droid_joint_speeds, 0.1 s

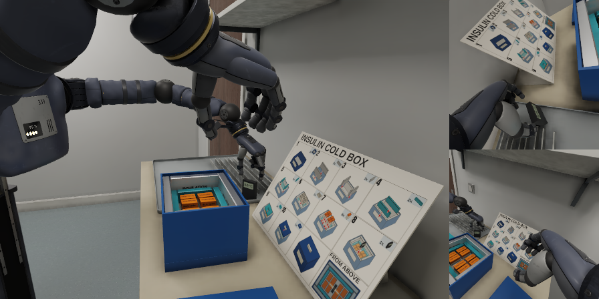R joints 93 35 -45 34 101 -89 -29, 685 -309 370, -5 47 -88, 78 57 26, 44, tips 15 17 124, 21 76 125, 4 76 125, -13 76 121, -27 79 109. L joints 91 38 -103 68 96 -42 -1, 701 216 98, 0 0 -100, -87 50 0, 41, tips 15 -8 124, 15 -85 125, 6 -44 74, -10 -40 66, -22 -40 59. Torso joints 710. Base. Camera 723 -671 435, -12 95 -27, 99 13 2

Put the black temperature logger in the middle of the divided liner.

[0.01, -0.01, 0.00, -0.03, 0.00, 0.00, -0.02, 0.55, 0.000, 0.000, 0.000, 0.000, 0.000, 0.000, 0.000, 0.000, 0.000, 0.000, 0.000, 0.000, 0.000, 0.000, 0.000, 0.00, -0.01, 0.00, -0.01, 0.00, 0.00, 0.00, 0.57, 0.000, 0.000, 0.000, 0.000, 0.000, 0.000, 0.000, 0.000, 0.000, 0.000, 0.000, 0.000, 0.000, 0.000, 0.000, 0.000, 0.000, 0.000, 0.00]
